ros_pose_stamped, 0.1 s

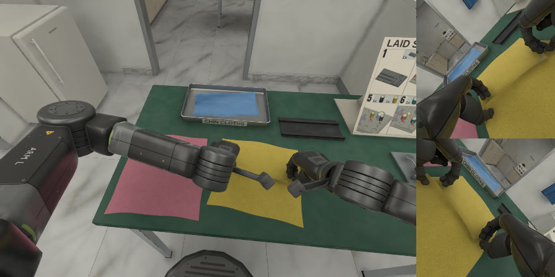R 370 -215 15, 5 -5 -100, 97 22 4, 0, tips 17 41 123, 25 55 125, 8 55 125, -10 43 56, -22 42 51. L 383 -20 16, 7 2 -100, -97 23 -6, 26, tips 15 -26 125, 24 -67 125, 6 -67 125, -10 -40 66, -22 -40 59. Base. Head 6 49. Camera 91 6 518, 62 7 -78, 10 -100 -1
right_pose: {position: {x: 0.3700, y: -0.2149, z: 0.0146}, orientation: {x: 0.623, y: 0.782, z: -0.004, w: 0.037}}
right_gripper: {position: 0.0000}
right_thumb: {thumb_x: 0.0166, thumb_y: 0.0412, thumb_z: 0.1229}
right_index: {index_x: 0.0249, index_y: 0.0554, index_z: 0.1249}
right_middle: {middle_x: 0.0079, middle_y: 0.0552, middle_z: 0.1249}
right_ring: {ring_x: -0.0101, ring_y: 0.0428, ring_z: 0.0559}
right_little: {little_x: -0.0220, little_y: 0.0421, little_z: 0.0510}
left_pose: {position: {x: 0.3825, y: -0.0198, z: 0.0164}, orientation: {x: -0.622, y: 0.782, z: -0.014, w: 0.032}}
left_gripper: {position: 0.0258}
left_thumb: {thumb_x: 0.0147, thumb_y: -0.0263, thumb_z: 0.1245}
left_index: {index_x: 0.0236, index_y: -0.0668, index_z: 0.1253}
left_middle: {middle_x: 0.0060, middle_y: -0.0674, middle_z: 0.1253}
left_ring: {ring_x: -0.0101, ring_y: -0.0403, ring_z: 0.0661}
left_little: {little_x: -0.0217, little_y: -0.0396, little_z: 0.0592}
base: {forward: 0.0000, left: 0.0000, turn_left: 0.000}
head: {pan: 0.098, tilt: 0.850}

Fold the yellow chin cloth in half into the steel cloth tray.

right_pose: {position: {x: 0.3689, y: -0.2150, z: 0.0128}, orientation: {x: 0.622, y: 0.782, z: -0.006, w: 0.035}}
right_thumb: {thumb_x: 0.0197, thumb_y: 0.0712, thumb_z: 0.1069}
right_index: {index_x: 0.0204, index_y: 0.0396, index_z: 0.1178}
right_middle: {middle_x: 0.0049, middle_y: 0.0393, middle_z: 0.1165}
right_ring: {ring_x: -0.0106, ring_y: 0.0423, ring_z: 0.0564}
right_little: {little_x: -0.0214, little_y: 0.0415, little_z: 0.0513}
left_pose: {position: {x: 0.3826, y: -0.0196, z: 0.0137}, orientation: {x: -0.622, y: 0.782, z: -0.014, w: 0.032}}
left_gripper: {position: 0.0254}
left_thumb: {thumb_x: 0.0152, thumb_y: -0.0264, thumb_z: 0.1246}
left_index: {index_x: 0.0236, index_y: -0.0664, index_z: 0.1258}
left_middle: {middle_x: 0.0060, middle_y: -0.0677, middle_z: 0.1249}
left_ring: {ring_x: -0.0101, ring_y: -0.0404, ring_z: 0.0662}
left_little: {little_x: -0.0215, little_y: -0.0396, little_z: 0.0592}
base: {forward: 0.0001, left: 0.0000, turn_left: 0.000}
head: {pan: 0.101, tilt: 0.849}
